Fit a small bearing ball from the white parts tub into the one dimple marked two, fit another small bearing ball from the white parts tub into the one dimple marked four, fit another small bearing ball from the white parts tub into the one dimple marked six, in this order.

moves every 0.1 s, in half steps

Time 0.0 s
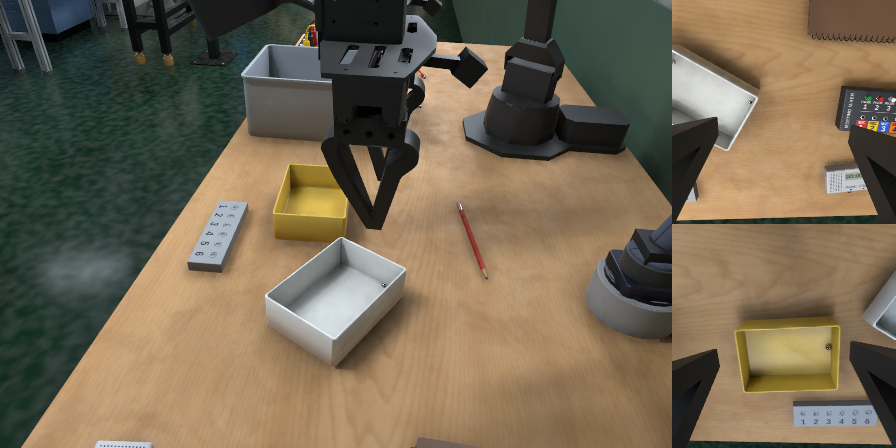C536 R516555400502600501487502401066 L509549325501600498486498401066

R499482498496500505460 L500484500504500503500
R499488489495502503460
R498494476494504501460
R494510451492510498460
R489526424490518494500
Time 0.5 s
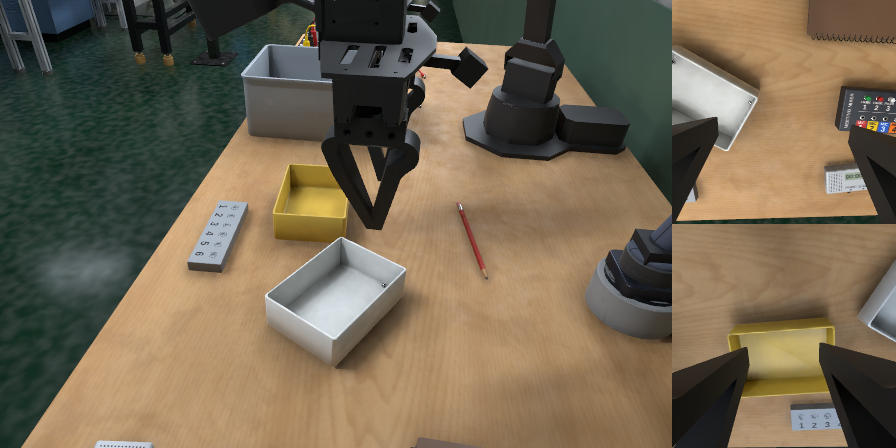C536 R516557396503600500483501402031 L509549325501600498486498401066

R487540403485528490500
R484550389481536485500
R479556380477540483500
R477554376474542482500
R478550378474542485500
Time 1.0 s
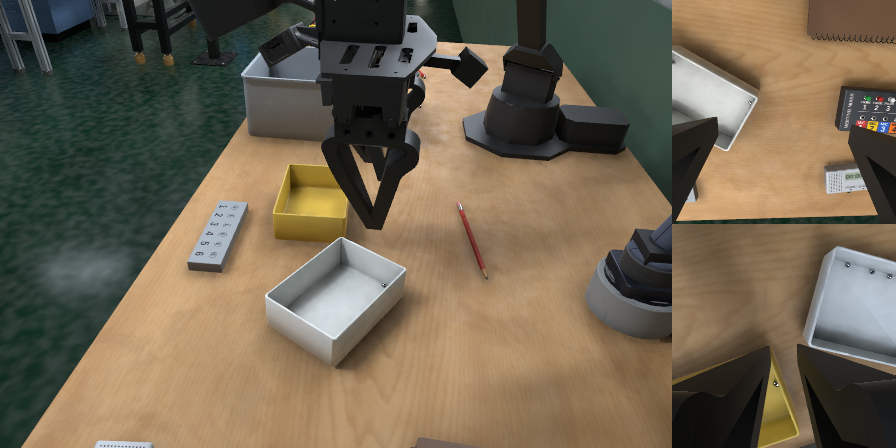C536 R511571376514598487456494410013 L509549325501600498486498401066

R483542382475538486500
R485536392476530490500
R488528405480524492500
R489520420485516497500
R492512434488510499500
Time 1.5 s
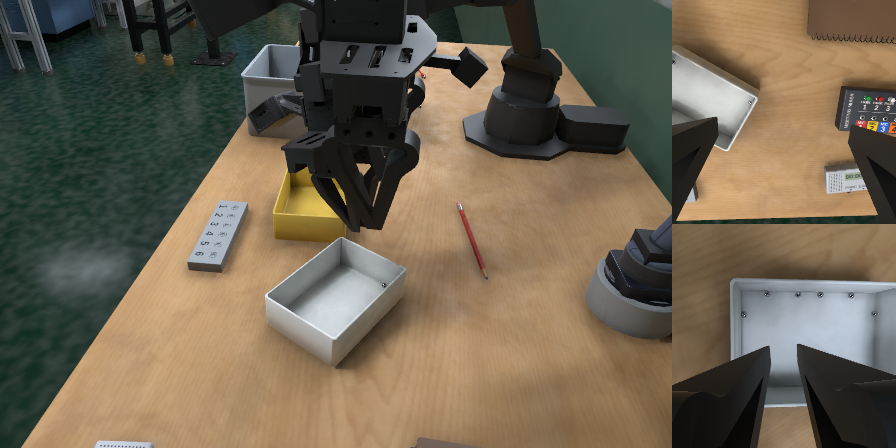C536 R508581359517595474439490422013 L509549325501600498486498401066

R494502446
R498496458
R500488470
hold
hold
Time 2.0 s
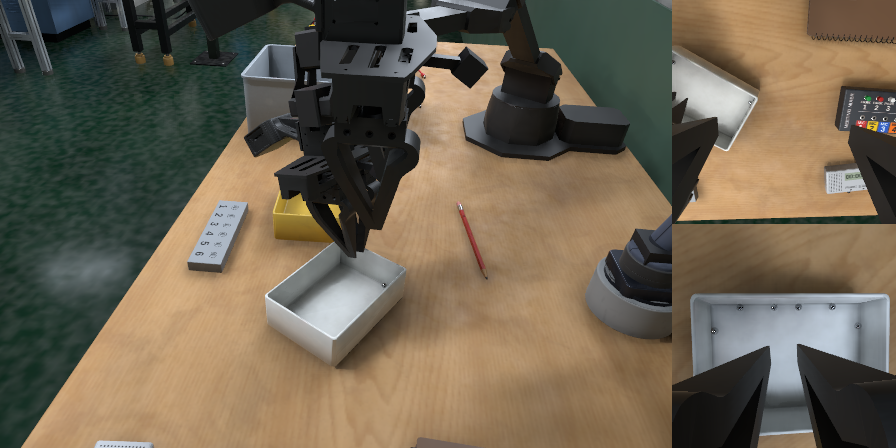C536 R507584353517594472438489423013 L509549325501600498486498401066

hold
R503480489
R505496488499502503500
R510516485504502503500
R517540482509504504500
R524556478512506505500
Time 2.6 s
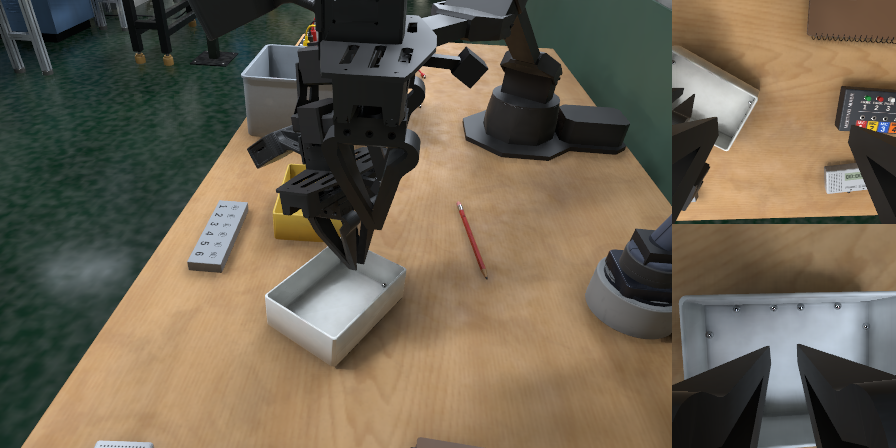C536 R508589353516596475436491424013 L509549325501600498486498401066

R528560476512506505500
R526556477509504504500
R519538481
R511520487
R504504491
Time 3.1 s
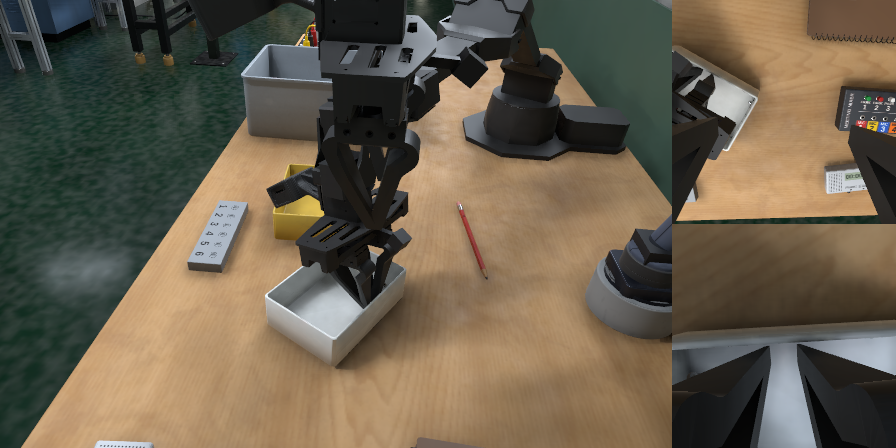C536 R512601350515597481434495425013 L509549325501600498486498401066

hold
hold
hold
R507494492
R510500490498500501500
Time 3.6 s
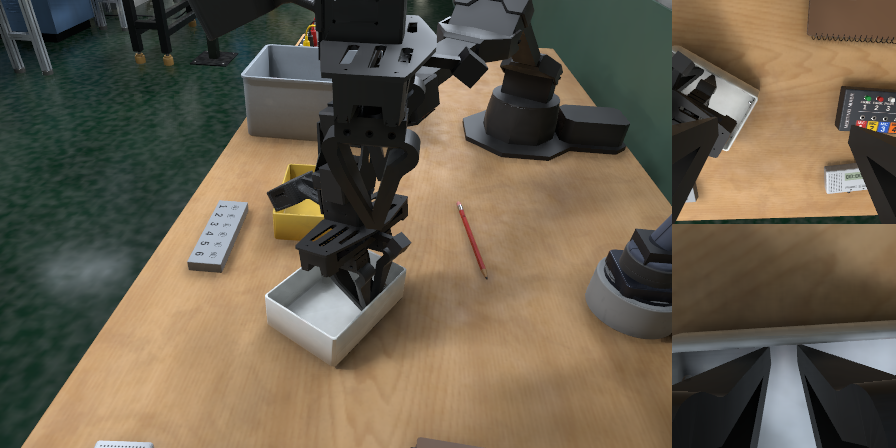C536 R512602350515597481434495425013 L509549325501600498486498401066

R512502489
R511500487
hold
hold
hold
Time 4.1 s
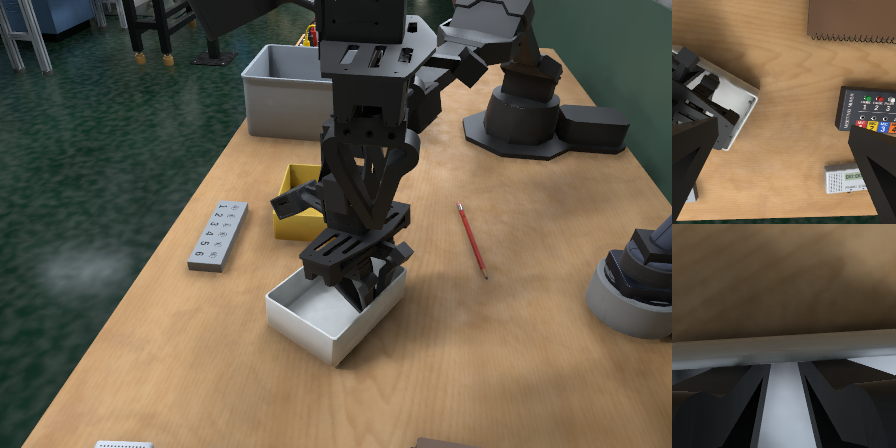C536 R512604349515597481434495425013 L509549325501600498486498401066

hold
R504486491496500502486
hold
hold
hold
hold
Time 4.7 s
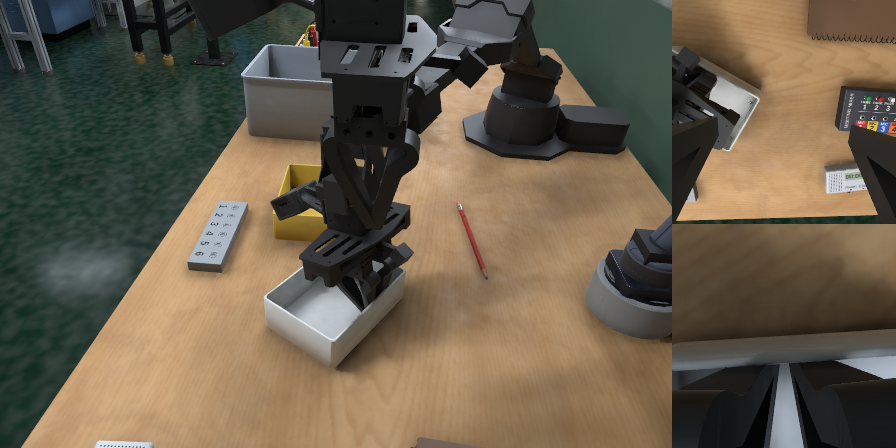C536 R512604349515597481434495425005 L509549325501600498486498401066

hold
hold
hold
R492450498493500504500
R476418506490498507500
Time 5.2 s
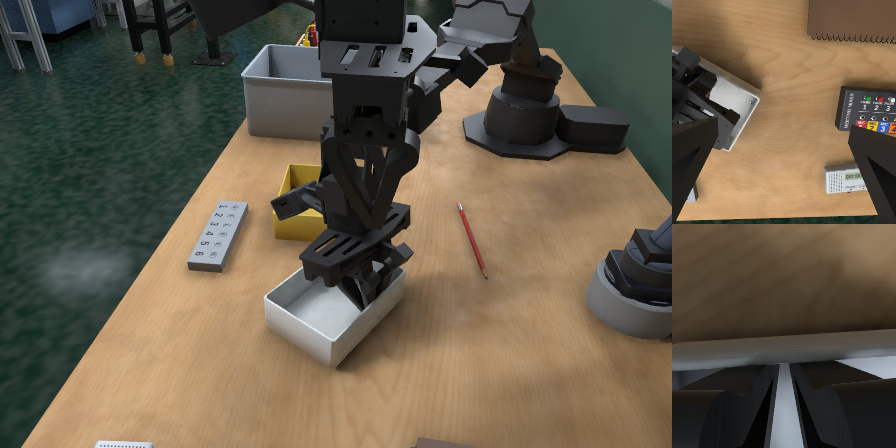C536 R513604349515597481434496425005 L509549325501600498486498401066

R456386524491494514500
R431360541492488523500
R405362564497480533500
R390384583505472538500
R384416596512466539500
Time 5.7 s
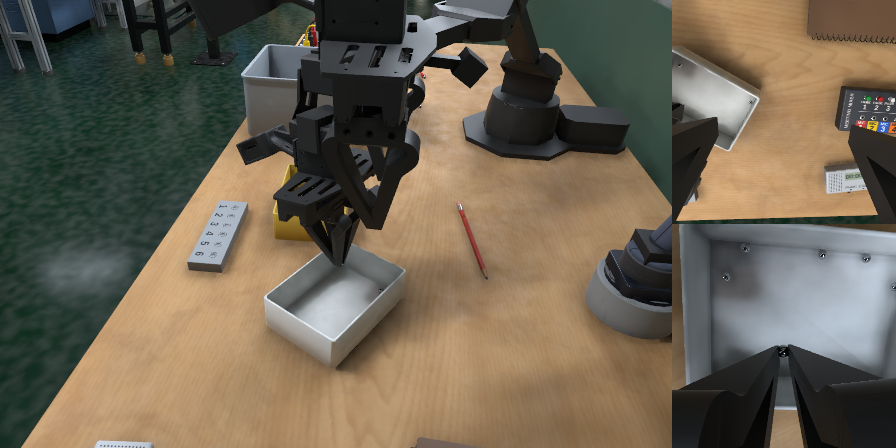C536 R501592360505599487447492416005 L509549325501600498486498401066

R383438603518464538500
R382446606519462540500
R382448606519462540500
R386450601514464538500
R392454594510468536500
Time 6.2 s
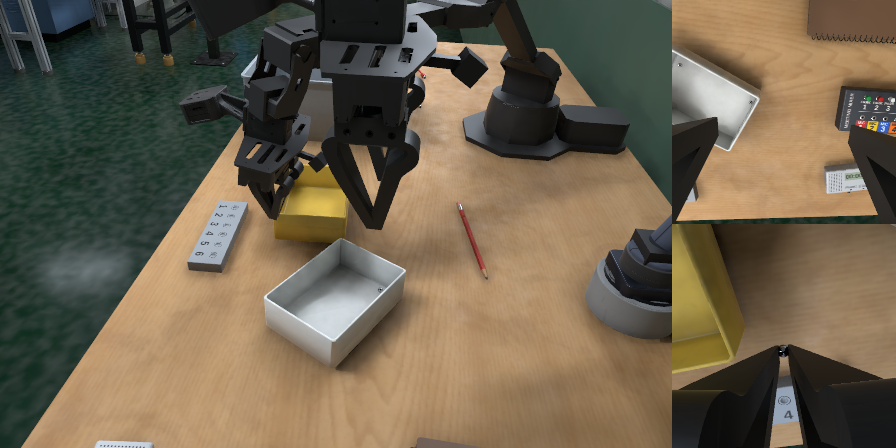C536 R480591380486599501473498404005 L509549325501600498486498401066

R404458583505474531500
R414466573502480529500
R432486559500488518500
R446504547499494512500
R456500533
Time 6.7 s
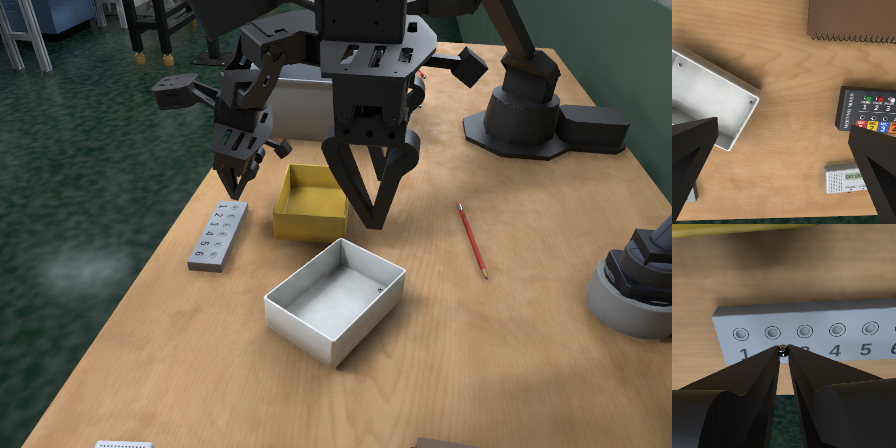C536 R467593393475597503485499401005 L509549325501600498486498401066

R467498522497498506500
R475492513
R480480506497500506500
R488480502
hold
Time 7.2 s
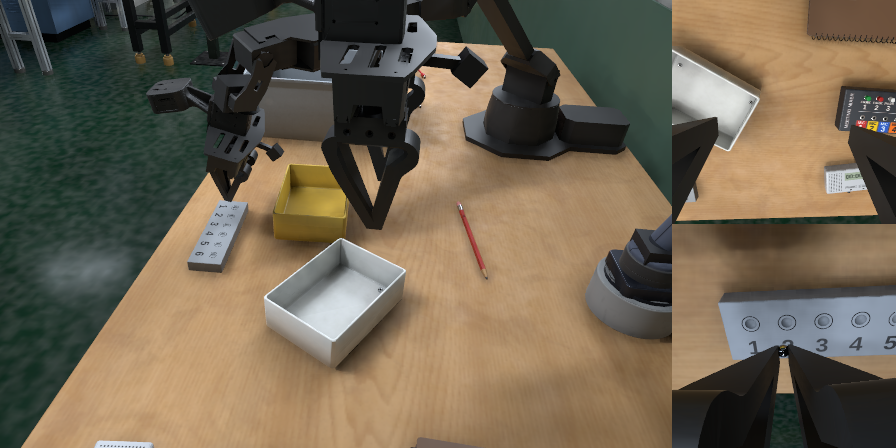C536 R464596396475597503485499401005 L509549325501600498486498401066

R488478499
R493490499496502505500
R495504498493504504500
R495516498
R495516498
R493510499
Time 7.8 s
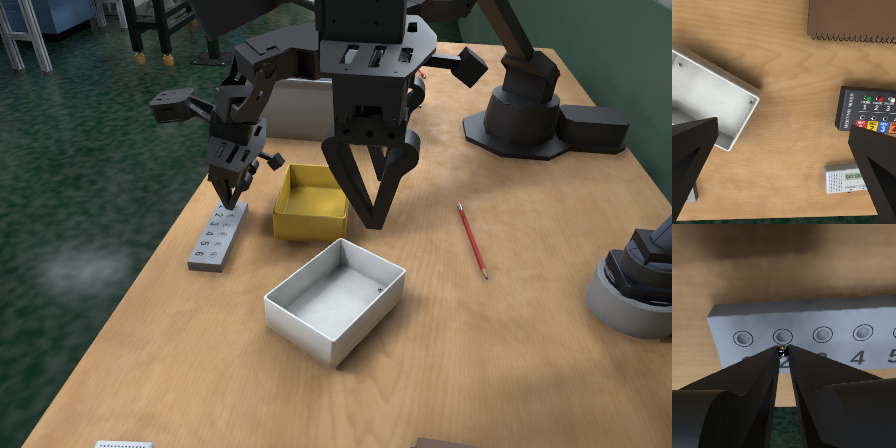C536 R464599395475597501484497401005 L509549325501600498486498401066

R491504500
hold
hold
hold
R492486502497502504510
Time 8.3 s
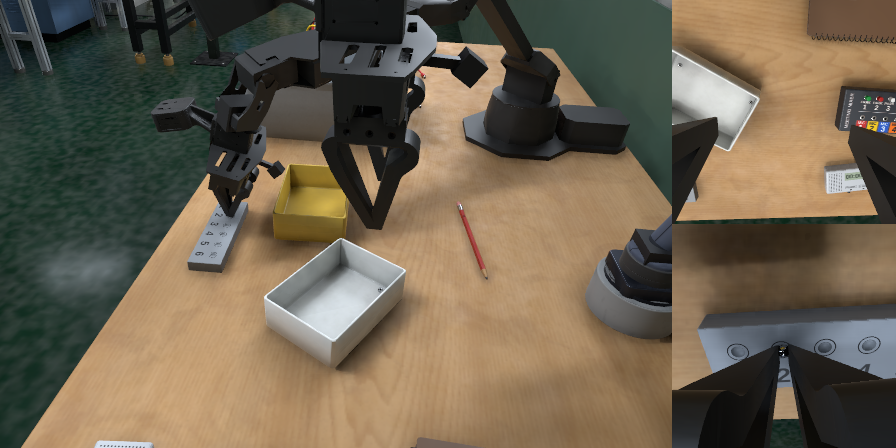C536 R464602395475597501484497401005 L509549325501600498486498401066

R492486502497502504509
hold
hold
hold
hold
R499456498497500506540 L498498510504504500460
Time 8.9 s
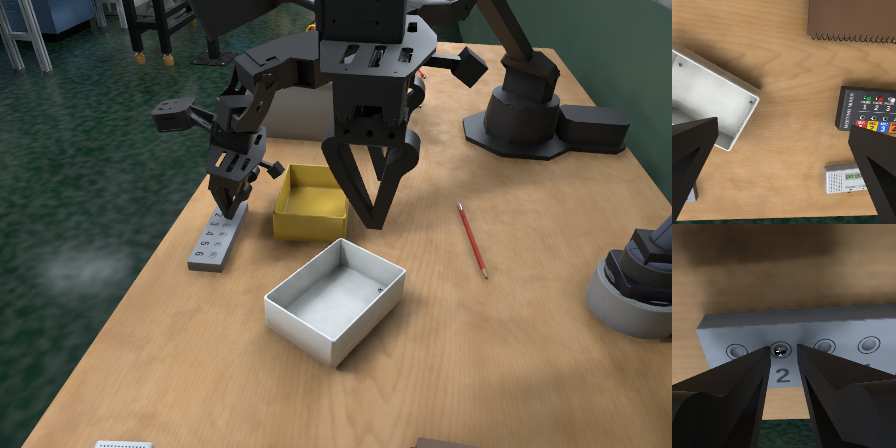C536 R464602395475597501484497401014 L509549325501600498486498401066

R505424497495498507540 L495514521505510497460
R522396502494498506540 L489540540504522491460
R539368509493498504539 L485562553501532486460
R559364525493498499500 L479580568499542480500
R581376541493498495500 L479588575496550475500
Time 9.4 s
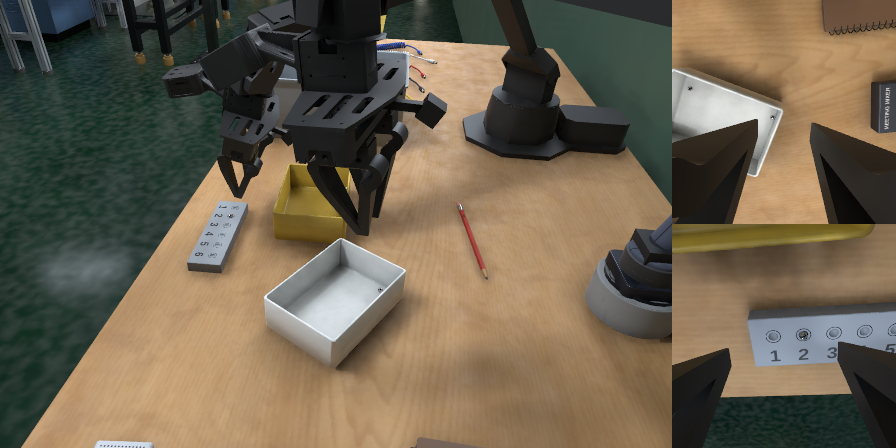C536 R471590399478598501484497401058 L508561333510599495466499406022

R596390553493498490500 L482590577493552474500
R605400557492500489500 L487582573492550477500
R606404563493500488500 L492570566494542480500
R607408565492500486500 L495558559497534486500
R606410566492500486500 L498544551500524491500
